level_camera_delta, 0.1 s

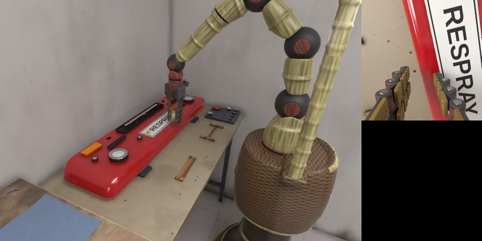R -15 533 1056, -1 100 0, -80 -1 60, 38. Base. Camera 1471, 2 46 89, 100 -3 0

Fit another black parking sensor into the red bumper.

R543503536501508499500 B500500500
